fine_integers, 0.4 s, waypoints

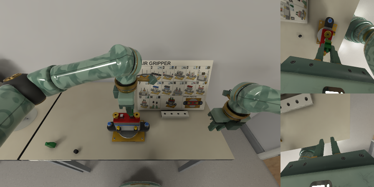R 339 -322 142, 0 0 -100, 1 -100 0, 23. L 384 42 226, -1 1 -100, -100 0 1, 20. Base. Head 0 48. Camera 132 -1 593, 67 0 -74, 0 -100 0
33866,-32172,14161,31408,121,28,2253,38351,4242,22572,-22245,22181,174,1984,0,0,0,-6,8370

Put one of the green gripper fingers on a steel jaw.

33848,-32116,14192,31441,84,9,2253,38741,4265,21387,-22219,22215,65,0,2,-2,-1,-6,8370
